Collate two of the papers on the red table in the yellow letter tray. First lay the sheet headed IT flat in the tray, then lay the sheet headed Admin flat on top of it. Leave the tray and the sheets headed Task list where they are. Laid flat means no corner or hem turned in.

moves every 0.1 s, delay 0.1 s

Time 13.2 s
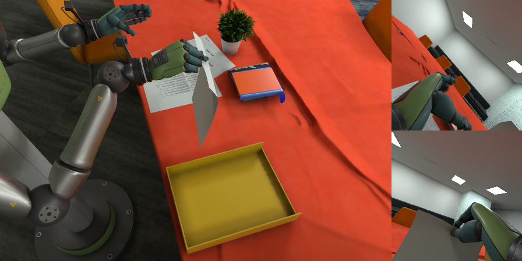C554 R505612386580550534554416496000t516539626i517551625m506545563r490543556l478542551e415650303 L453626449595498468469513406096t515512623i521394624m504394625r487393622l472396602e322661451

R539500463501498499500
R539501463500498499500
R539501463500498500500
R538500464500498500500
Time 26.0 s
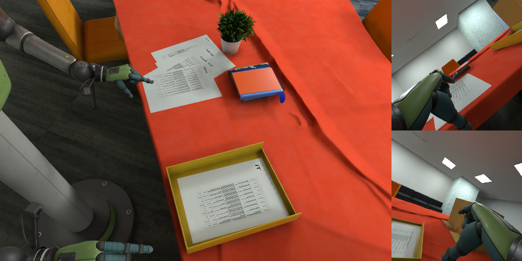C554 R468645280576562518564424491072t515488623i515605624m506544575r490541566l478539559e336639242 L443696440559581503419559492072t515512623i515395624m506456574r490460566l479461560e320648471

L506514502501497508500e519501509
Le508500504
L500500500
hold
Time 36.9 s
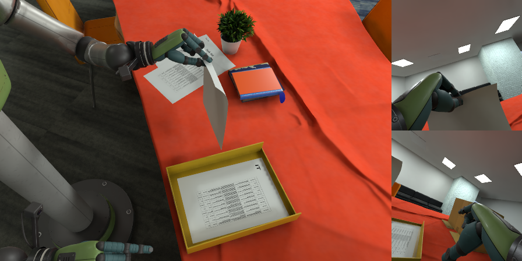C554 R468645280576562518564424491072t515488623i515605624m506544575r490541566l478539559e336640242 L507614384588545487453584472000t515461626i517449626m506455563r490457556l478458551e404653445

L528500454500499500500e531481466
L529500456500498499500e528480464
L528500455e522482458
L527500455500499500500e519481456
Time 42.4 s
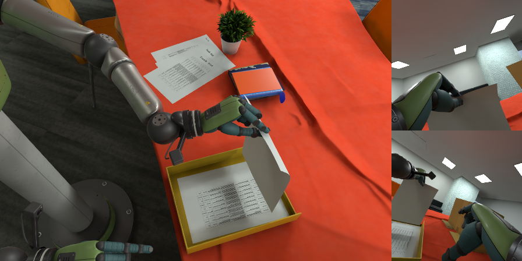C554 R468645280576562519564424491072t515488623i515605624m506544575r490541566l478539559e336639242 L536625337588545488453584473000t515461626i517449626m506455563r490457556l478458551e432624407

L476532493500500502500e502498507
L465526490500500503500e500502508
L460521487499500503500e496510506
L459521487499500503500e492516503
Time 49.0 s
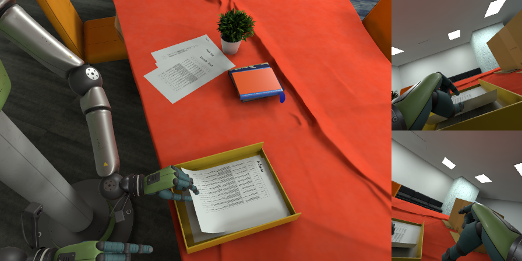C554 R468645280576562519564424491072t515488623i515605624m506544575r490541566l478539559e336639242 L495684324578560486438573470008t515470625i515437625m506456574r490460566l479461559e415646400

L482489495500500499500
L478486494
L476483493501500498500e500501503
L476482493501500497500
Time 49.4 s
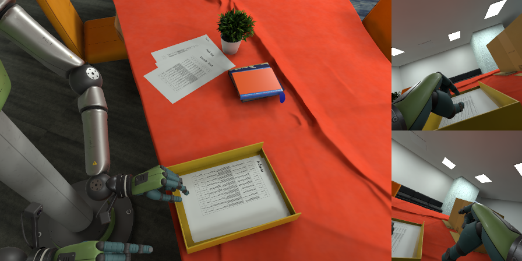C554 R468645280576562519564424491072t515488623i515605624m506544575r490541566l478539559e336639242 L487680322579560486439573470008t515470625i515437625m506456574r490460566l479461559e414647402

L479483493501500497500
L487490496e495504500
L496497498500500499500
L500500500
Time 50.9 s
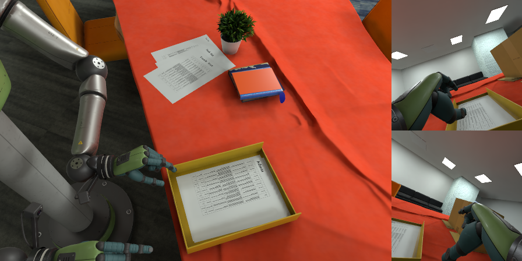C554 R468645280576562519564424491072t515488623i515605624m506544575r490541566l478539559e336639242 L478665332581557486442576471034t515487625i515419626m506456574r490460566l479461559e415649415

L500484529t501516500i500482499e505494531
L500487524t500517498i500485498e502495524
L500493513i500490498
L500498504
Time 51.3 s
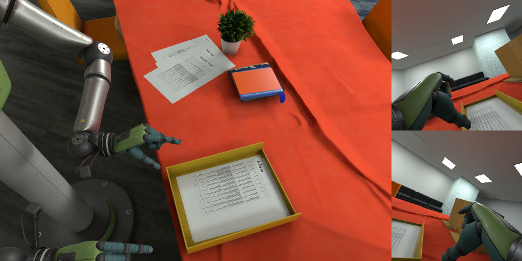C554 R468645280576562519564424491072t515488623i515605624m506544575r490541566l478539559e336639242 L478659344581557486442576471067t515508624i515397624m506456574r490460566l479461559e418646428

hold
hold
hold
hold
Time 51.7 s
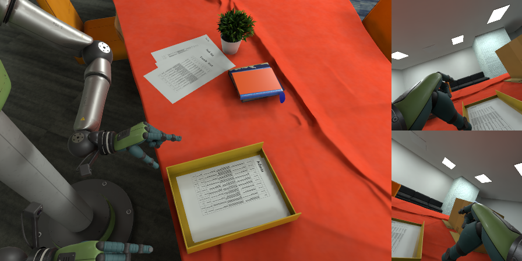C554 R468645280576562519564424491072t515488623i515605624m506544575r490541566l478539559e336640242 L478659345581557487442576471072t515512623i515394624m506456574r490460566l479461559e418646429

hold
hold
hold
hold
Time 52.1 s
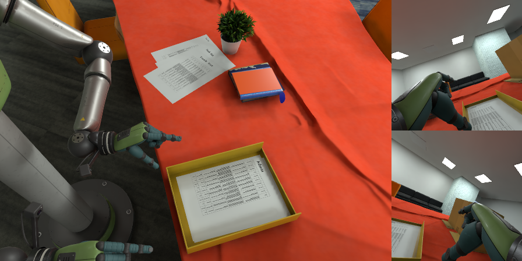C554 R468645280576562519564424491072t515488623i515605624m506544575r490541566l478539559e336640242 L478659345581557487442576471072t515512623i515394624m506456574r490460566l479461559e418646429

hold
hold
hold
hold
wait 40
done
